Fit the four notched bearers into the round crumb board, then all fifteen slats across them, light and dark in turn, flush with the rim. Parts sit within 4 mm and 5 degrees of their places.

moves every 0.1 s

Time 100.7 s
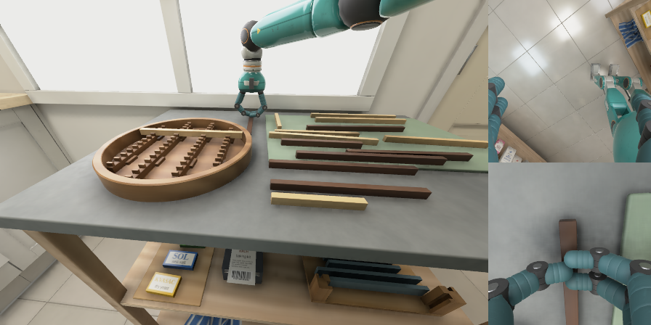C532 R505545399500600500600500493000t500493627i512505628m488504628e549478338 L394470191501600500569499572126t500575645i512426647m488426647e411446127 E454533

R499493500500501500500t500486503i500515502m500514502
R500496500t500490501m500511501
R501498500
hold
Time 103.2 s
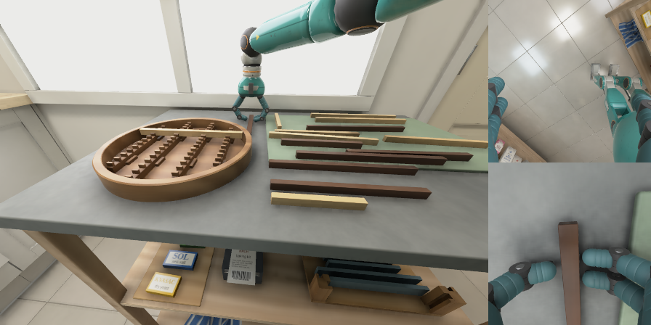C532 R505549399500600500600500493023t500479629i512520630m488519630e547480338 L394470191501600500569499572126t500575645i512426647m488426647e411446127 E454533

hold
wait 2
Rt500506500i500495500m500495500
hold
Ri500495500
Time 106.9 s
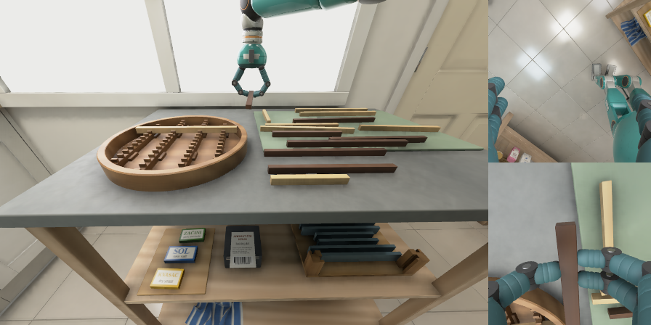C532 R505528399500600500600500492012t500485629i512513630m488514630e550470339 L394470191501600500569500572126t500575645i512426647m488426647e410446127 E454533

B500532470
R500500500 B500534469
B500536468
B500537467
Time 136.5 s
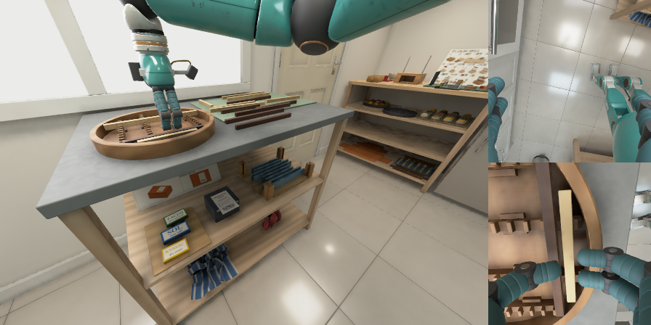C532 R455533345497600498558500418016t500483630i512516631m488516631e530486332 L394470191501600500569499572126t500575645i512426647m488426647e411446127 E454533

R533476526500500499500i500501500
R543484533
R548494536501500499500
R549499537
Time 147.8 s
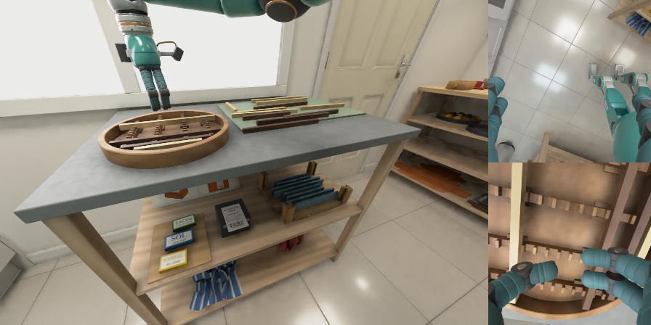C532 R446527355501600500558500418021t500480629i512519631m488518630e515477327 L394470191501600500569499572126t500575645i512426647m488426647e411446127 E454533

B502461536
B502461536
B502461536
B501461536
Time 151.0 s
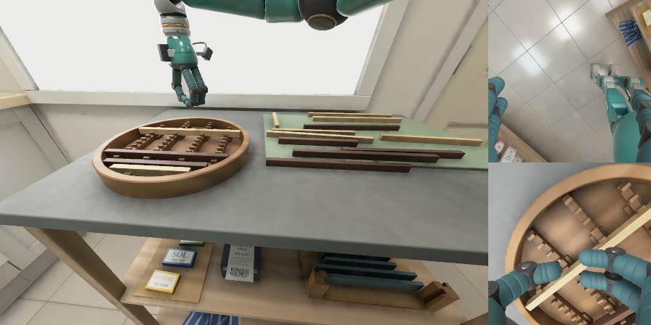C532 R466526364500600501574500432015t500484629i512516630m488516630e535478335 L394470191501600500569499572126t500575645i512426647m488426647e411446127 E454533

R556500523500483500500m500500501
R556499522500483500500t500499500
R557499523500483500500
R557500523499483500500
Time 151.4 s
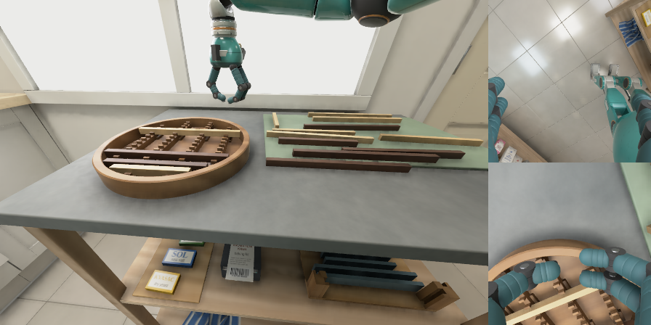C532 R491526374500600501589501454017t500483630i512517631m488516631e556477339 L394470191501600500569499572126t500575645i512426647m488426647e411446127 E454533

R556503523499482500500
R555505523500482500500
R554510522500483500500
R550514520500484500500
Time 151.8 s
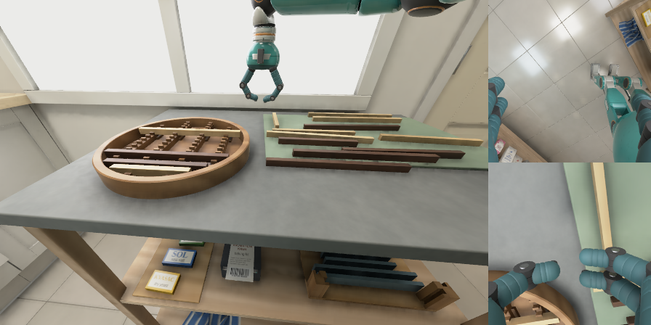C532 R515529384500600501598500478017t500482630i512517631m488516631e573474337 L394470191501600500569499572126t500575645i512426647m488426647e411446127 E454533

R538514516500488500500
R524510510500492500500
R511506505500496500500
hold
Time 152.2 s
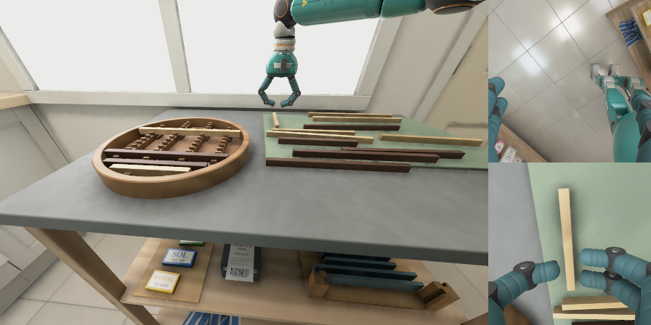C532 R526533389499600500600501492017t500482630i512517631m488516631e579474336 L394470191501600500569499572126t500575645i512426647m488426647e411446127 E454533

R500500500
hold
R500501500
R499509500500499500500
R498517501
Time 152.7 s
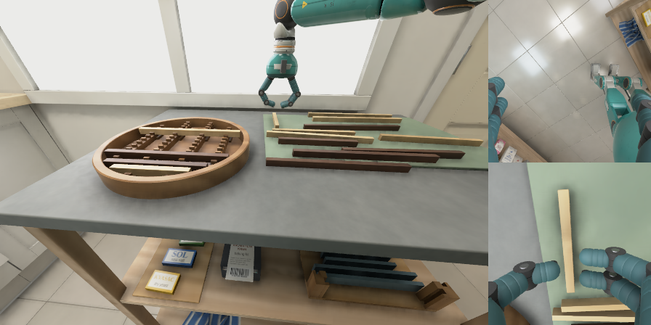C532 R526535389499600500600501492017t500482630i512517631m488516631e579474336 L394470191501600500569499572126t500575645i512426647m488426647e411446127 E454533

R498521501
R499519500
R499514500
R500509500
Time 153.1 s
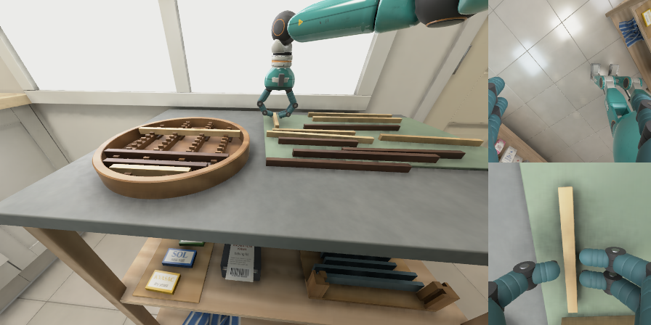C532 R526542389499600500600501492017t500482630i512517631m488516631e578478336 L394470191501600500569499572126t500575645i512426647m488426647e411446127 E454533

R501505500
hold
R500500500
hold
Rt500504500i500495500m500496500
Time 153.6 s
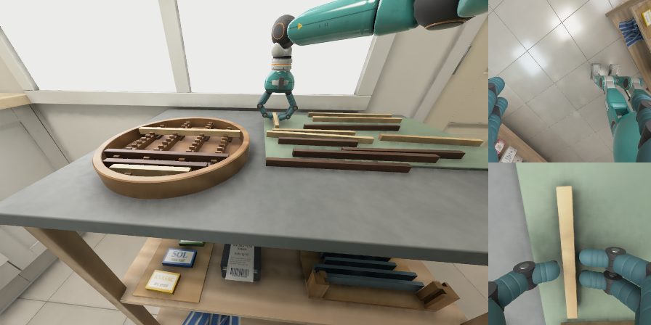C532 R526544389499600500600501492017t500483629i512517631m488516631e578479336 L394470191501600500569499572126t500575645i512426647m488426647e411446127 E454533

Rt500505500m500495500
Ri500494499m500495500
Rt500504500i500494499m500495500
Rt500503500i500495500m500495500
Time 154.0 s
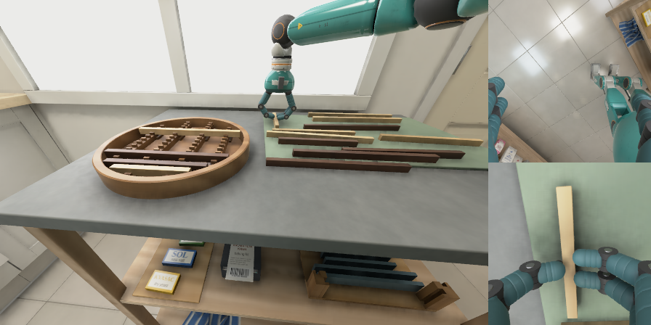C532 R526544389499600500600501492006t500487630i512511631m488511631e578479336 L394470191501600500569499572126t500575645i512426647m488426647e411446127 E454533

Rt500499500i500499500m500495500
Rt500501499i500499499m500499499
Rt500503497i500498498m500498498
Rt500505496i500497497m500497497
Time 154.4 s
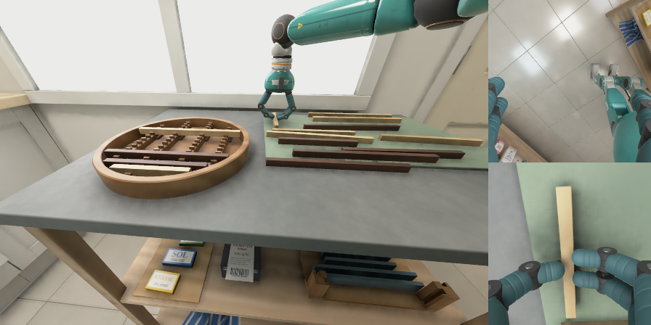C532 R526544389499600500600501492006t500487630i512510631m488510631e578478336 L394470191501600500569499572126t500575645i512426647m488426647e411446127 E454533

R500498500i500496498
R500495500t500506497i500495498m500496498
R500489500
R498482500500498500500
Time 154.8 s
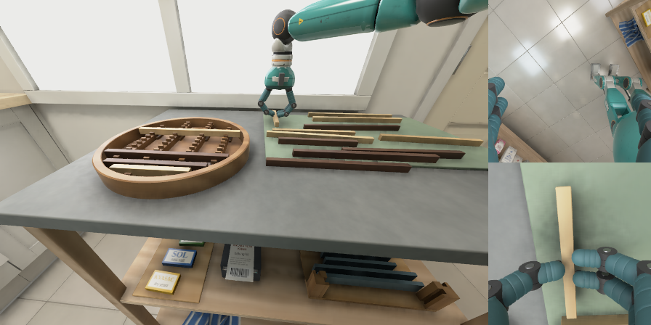C532 R526540389499600500600501493006t500487630i512510631m488510631e578477336 L394470191501600500569499572126t500575645i512426647m488426647e411446127 E454533

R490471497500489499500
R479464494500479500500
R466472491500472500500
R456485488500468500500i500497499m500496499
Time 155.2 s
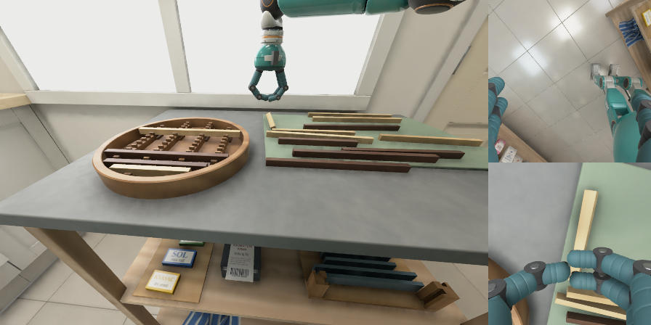C532 R515528386500600501597500526000t500492627i512506629m488507629e574473337 L394470191501600500569499572126t500575645i512426647m488426647e411446127 E454533

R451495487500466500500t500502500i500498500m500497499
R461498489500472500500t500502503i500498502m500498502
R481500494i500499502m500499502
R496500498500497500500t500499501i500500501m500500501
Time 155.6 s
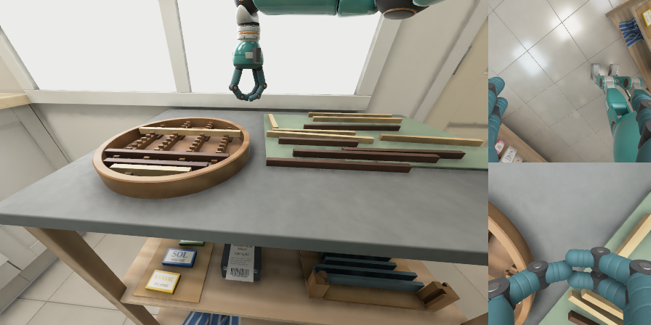C532 R502527382500600501584500554000t500494629i512505631m488505631e563475339 L394470191501600500569499572126t500575645i512426647m488426647e411446127 E454533

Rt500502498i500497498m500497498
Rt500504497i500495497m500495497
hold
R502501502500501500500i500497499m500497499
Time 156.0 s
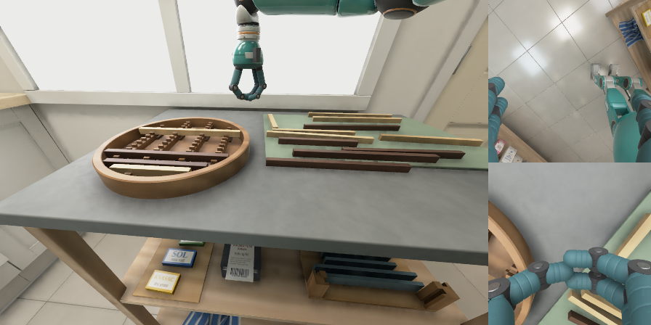C532 R502527382500600501584500555000t500495628i512503630m488503630e563475339 L394470191501600500569499572126t500575645i512426647m488426647e411446127 E454533

R507502506500506500500t500497500i500504500m500503500
R515505512500512500500t500489503i500512501m500512501
R525510521500519500500t500486502i500516501m500516501
R531513527500524500500t500488501
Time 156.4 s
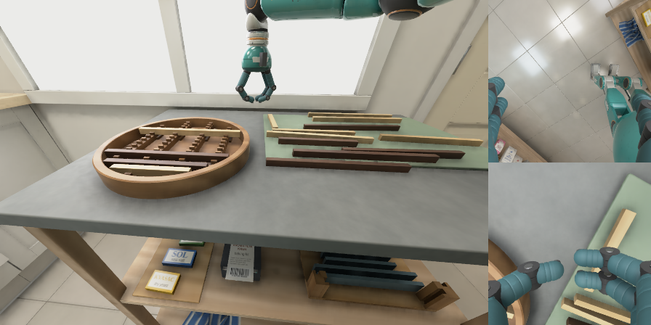C532 R508529388500600500592500540009t500486630i512512630m488512630e565475339 L394470191501600500569499572126t500575645i512426647m488426647e411446127 E454533

R534514528500526500500
R532512526500525500500
R524509520500520500500
R515506513501513500500
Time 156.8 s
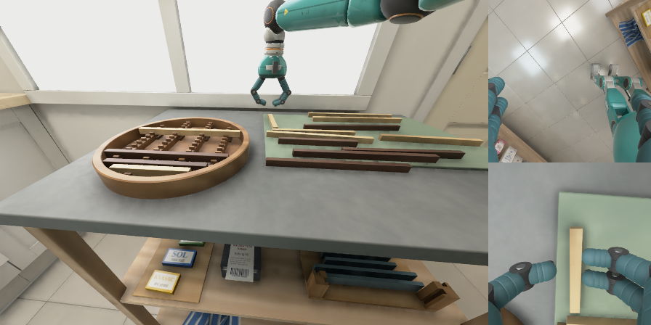C532 R522535399499600500600501503023t500479630i512519631m488519631e565476338 L394470191501600500569499572126t500575645i512426647m488426647e411446127 E454533

R507503506
hold
hold
R500510500
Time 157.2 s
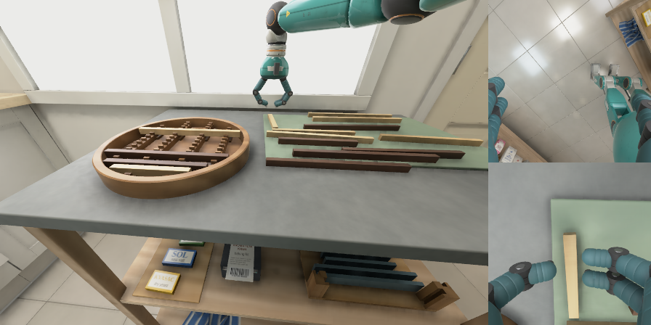C532 R523536400499600501600501500023t500479630i512519631m488519631e566476338 L394470191501600500569499572126t500575645i512426647m488426647e411446127 E454533

R500520501
R500523500
R500519500
R500515500
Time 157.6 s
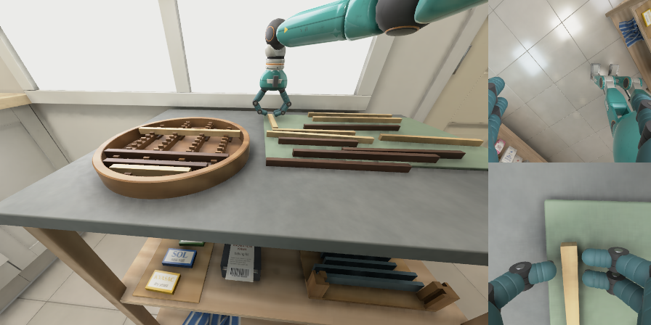C532 R523545400500600501600500501023t500479630i512519631m488519631e565480338 L394470191501600500569499572126t500575645i512426647m488426647e411446127 E454533

R500510500
R500505500
R500502500
R500501500
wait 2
Rt500507500i500495500m500495500
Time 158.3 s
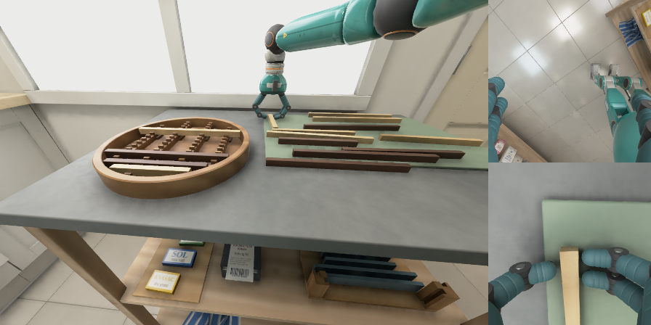C532 R523547400500600501600500501023t500479630i512519631m488519631e564482338 L394470191501600500569499572126t500575645i512426647m488426647e411446127 E454533

hold
Ri500495500m500495500
Rt500501500i500495500m500495500
Rt500499499i500499499m500499499
Rt500502497i500498498m500498498
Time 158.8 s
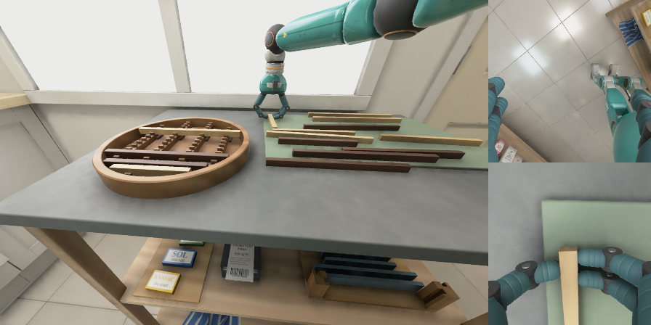C532 R523547400500600501600500501013t500484630i512514631m488514631e564482338 L394470191501600500569499572126t500575645i512426647m488426647e411446127 E454533

Rt500506496i500496497m500497497
hold
R500499500m500496499
R500497500i500495498
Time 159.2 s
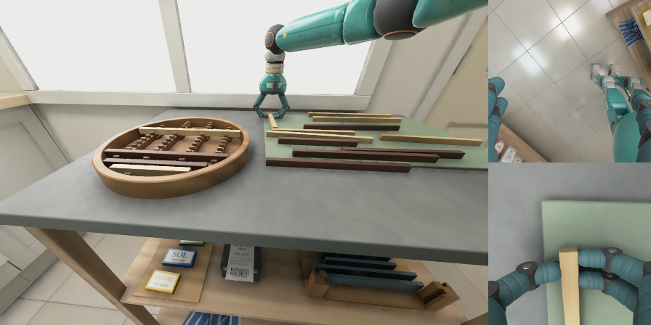C532 R523547400500600501600500501012t500485628i512514630m488514630e564482338 L394470191501600500569499572126t500575645i512426647m488426647e411446127 E454533

R500493500t500505498m500495498
R500489500
R500482500
R500473500
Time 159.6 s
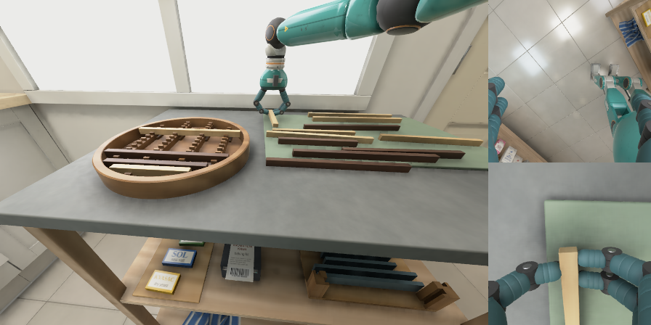C532 R523542400500600501600500500012t500485628i512514630m488514630e565479338 L394470191501600500569499572126t500575645i512426647m488426647e411446127 E454533

R499469500
R500470500
R500478500499500500500
R500489500
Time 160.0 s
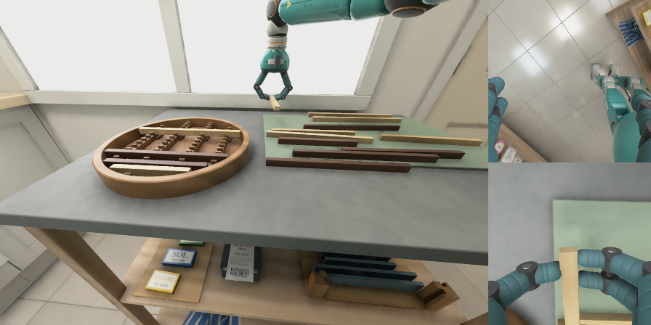C532 R523531400500600501600500500012t500485629i512514630m488514630e566474338 L394470191501600500569499572126t500575645i512426647m488426647e411446127 E454533

hold
hold
R493500493500496500500
R483499484500490500500
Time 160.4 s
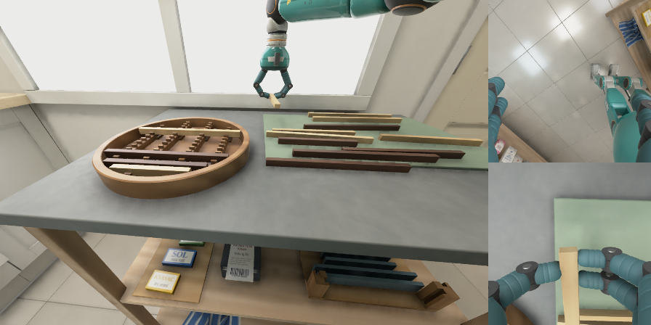C532 R522529399500600500600500503012t500485629i512514630m488514630e566474338 L394470191501600500569499572126t500575645i512426647m488426647e411446127 E454533

R470499473500483500500
R460499463500477500500
R454499458500473500500
R453498457500472500500
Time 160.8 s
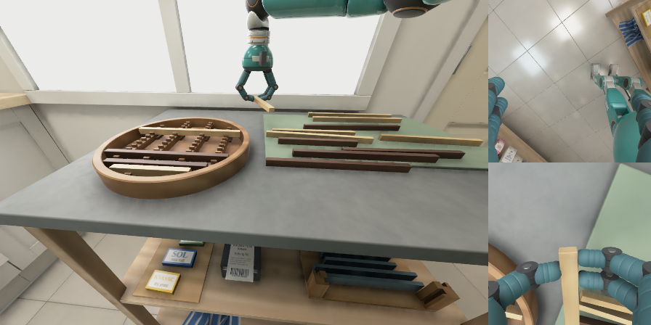C532 R506529385500600501594500534012t500485629i512514630m488514630e565474338 L394470191501600500569499572126t500575645i512426647m488426647e411446127 E454533

R453498457499472500500
R452498456499472500500
R453498457500473500500
R453498457500473500500
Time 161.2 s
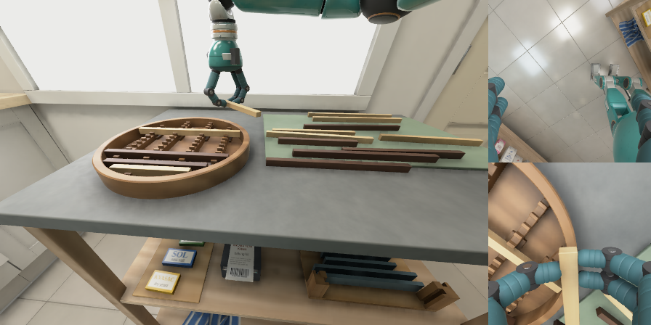C532 R488528368500600501575500566012t500485629i512514630m488514630e555476339 L394470191501600500569499572126t500575645i512426647m488426647e411446127 E454533

R453499457499473500500
R453498458499472500500
R453498457500472500500
R453498457500473501500
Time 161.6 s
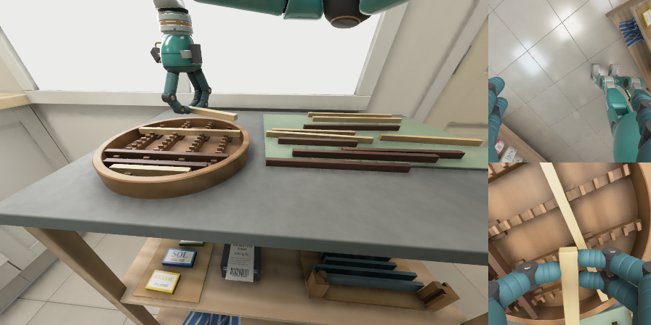C532 R468527349500600501542500591012t500485629i512514630m488514630e539478337 L394470191501600500569500572126t500575645i512426647m488426647e411446127 E454533

R453499457500473501500e456504487
R454498458500473500500e454503484
R454498457500473500500
R453499457500473500500
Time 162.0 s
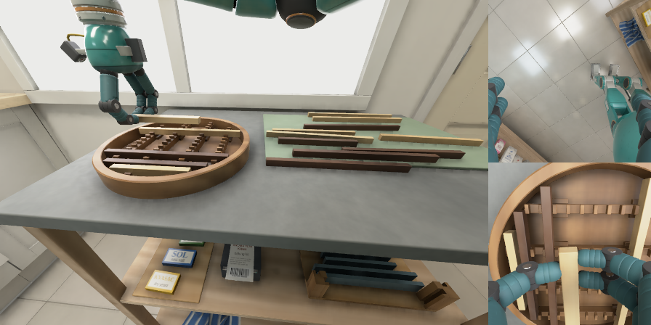C532 R445526327500600501497499600012t500485629i512514630m488514630e519478330 L394470191501600500569500572126t500575645i512426647m488426647e410446127 E454533

R453498457500472501500
R453498457500472501500
R453499457500473500500
R453501457500473500500
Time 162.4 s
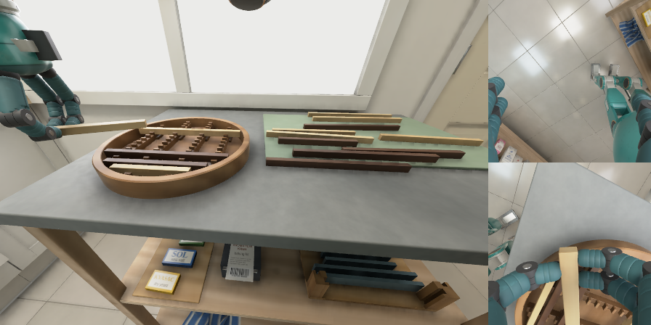C532 R425526308500600500456500590012t500485629i512514630m488514630e499475315 L394470191500600500569500572126t500575645i512426647m488426647e411446127 E454533

R455503459500473501500
R457504461500475501500
R467505470500480501500
R477505479500486501500
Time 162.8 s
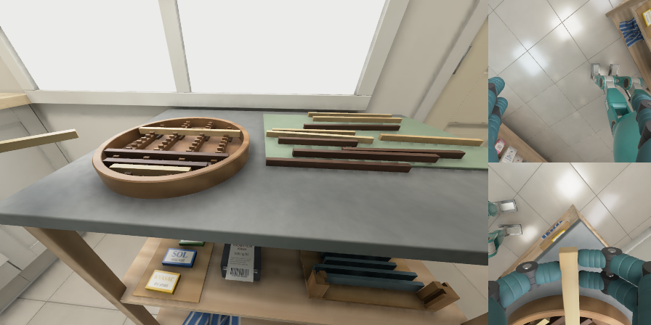C532 R408528291500600500427500568012t500485629i512514630m488514630e483471293 L394470191501600500569500572126t500575645i512426647m488426647e411446127 E454533

R489503491500493500500t500505499i500496499m500494497
R496501497
hold
hold
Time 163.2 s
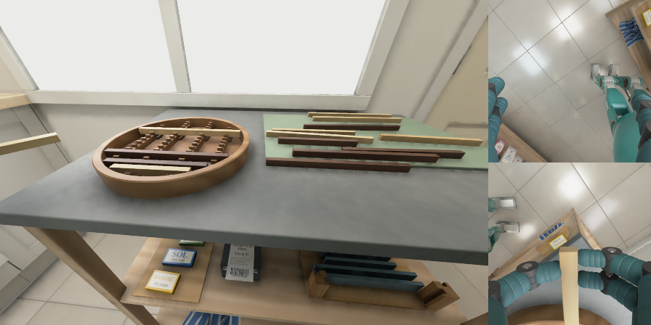C532 R405529288500600500423500564012t500485630i512514630m488513630e479470285 L394470191501600500569499572126t500575645i512426647m488426647e411446127 E454533

hold
hold
R501501500504500504500
R501503500508500509500
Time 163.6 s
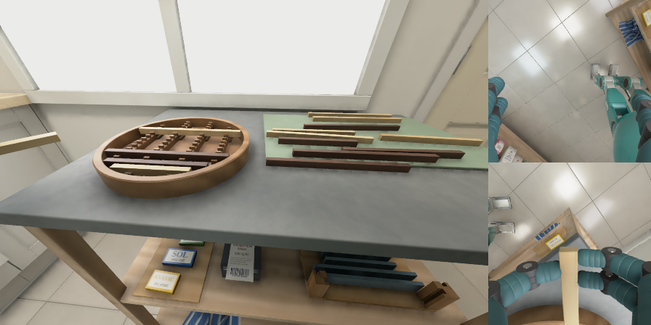C532 R405529289495600504423494564012t500485630i512514630m488513630e481471289 L394470191501600500569499572126t500575645i512426647m488426647e411446127 E454533

R503506500511500513500
R503507498513500516500e521514532
R502509497515500518500e520515527
R502510497518500522500e518513522
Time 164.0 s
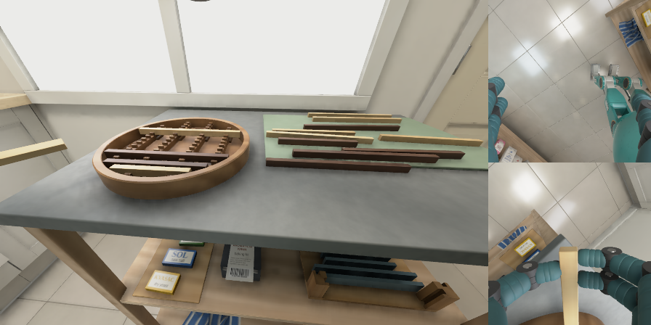C532 R405532289471592524429462559012t500485630i512514630m488513630e489476303 L394470191501600500569499572126t500575645i512426647m488426647e411446127 E454533

R503513497520500524500e515514518
R502512497521500525500e511515510
R502514497522500525500e505514503
R501512498522500526500e497503495
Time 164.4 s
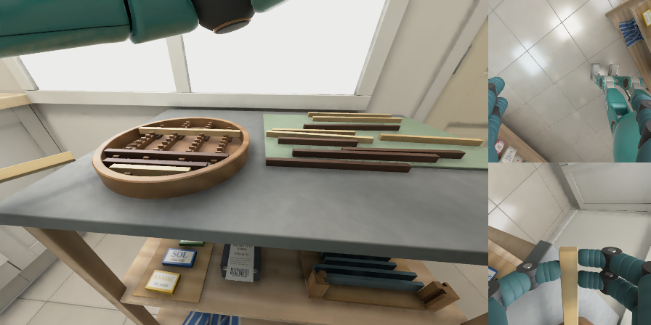C532 R405537288441563550451423540012t500485630i512514630m488513630e494482308 L394470191501600500569499572126t500575645i512426647m488426647e411446127 E454533

R501513497520500524500e486490485
R501511498518500521500e474474471
R501510500516500519500e468472457
R500509502516501519500e471486449
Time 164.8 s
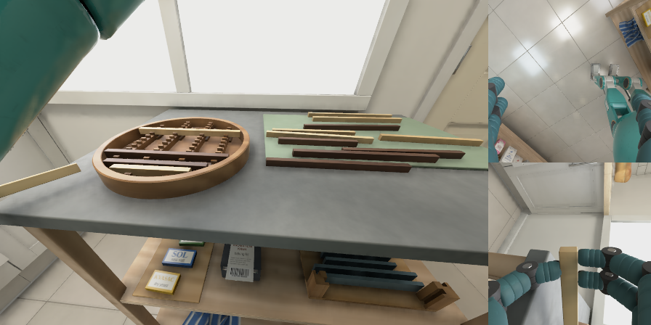C532 R405541288425526561480404517012t500485630i512514630m488513630e485474297 L394470191500600500569499572126t500575645i512426647m488426647e411446127 E454533

R500511502516501519500e478507448
R501509501513500515500e487517460
R501505500508500510500t500506497i500495498m500495498e494516475
R501502500504501506500e498510488
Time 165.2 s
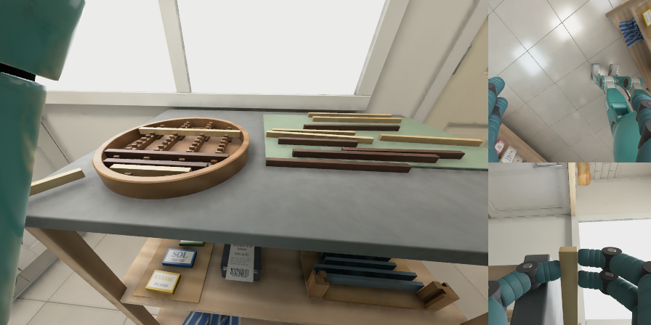C532 R405543288422500563500400501011t500485630i512514630m488513630e479479279 L394470191501600500569499572126t500575645i512426647m488426647e411446127 E454533

hold
hold
hold
R500501500
